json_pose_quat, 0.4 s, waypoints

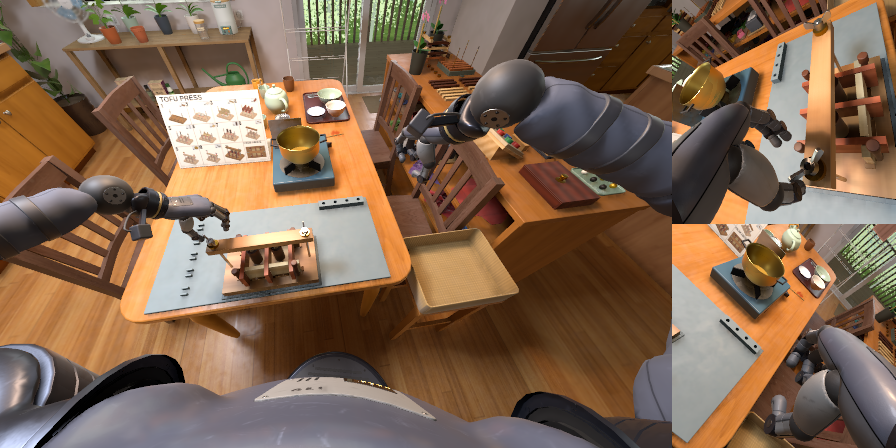R 519 -119 378, 0 0 -100, 90 43 0, 22, tips 17 21 106, 17 73 108, 6 44 74, -10 40 66, -21 39 60. L 437 366 203, -1 0 -100, -69 72 1, 49, tips 15 -15 124, 23 -78 125, 7 -78 125, -10 -39 64, -22 -40 58. Base. Camera 124 6 701, 59 5 -81, 8 -100 0
{"right": {"position": [0.519, -0.119, 0.378], "rotation": [0.001, 0.536, 0.844, 0.001], "gripper": 0.022, "thumb": [0.017, 0.021, 0.106], "index": [0.017, 0.073, 0.108], "middle": [0.006, 0.044, 0.074], "ring": [-0.010, 0.040, 0.066], "little": [-0.021, 0.039, 0.060]}, "left": {"position": [0.437, 0.366, 0.203], "rotation": [0.004, 0.371, -0.929, -0.002], "gripper": 0.049, "thumb": [0.015, -0.015, 0.124], "index": [0.023, -0.078, 0.125], "middle": [0.007, -0.078, 0.125], "ring": [-0.010, -0.039, 0.064], "little": [-0.022, -0.040, 0.058]}, "base": [0.000, 0.000, 0.000]}

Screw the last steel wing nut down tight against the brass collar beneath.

{"right": {"position": [0.518, -0.119, 0.378], "thumb": [0.017, 0.021, 0.107], "index": [0.016, 0.074, 0.108], "little": [-0.021, 0.039, 0.059]}, "left": {"position": [0.452, 0.354, 0.202], "rotation": [0.004, 0.371, -0.929, 0.002], "gripper": 0.048, "thumb": [0.015, -0.016, 0.124], "index": [0.023, -0.079, 0.125], "ring": [-0.010, -0.040, 0.066], "little": [-0.021, -0.040, 0.059]}, "base": [0.000, 0.000, -0.001]}
